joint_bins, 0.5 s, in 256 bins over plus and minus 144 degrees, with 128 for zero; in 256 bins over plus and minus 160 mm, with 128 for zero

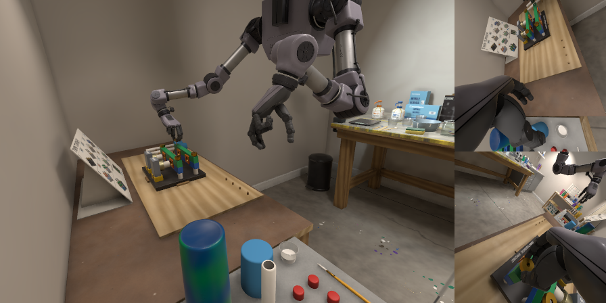R joints 36 22 47 50 -105 -120, 481 -396 156, 1 0 -100, -32 95 0, 21, tips 15 29 124, 22 66 125, 5 63 125, -12 43 56, -28 40 51. L joints 9 20 119 31 -103 -49, 449 343 298, 4 38 -93, -52 80 30, 65, tips 15 -7 125, 24 -86 125, 5 -87 125, -11 -40 66, -27 -37 60. Torso joints 796. Base. Camera 845 755 466, -49 -81 -32, -85 53 -5

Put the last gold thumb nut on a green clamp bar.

129 128 124 127 130 126 15 128 128 128 128 128 128 128 128 128 128 128 128 128 128 128 128 128 128 128 128 128 172 128 128 128 128 128 128 128 128 128 128 128 128 128 128 128 128 128 128 128
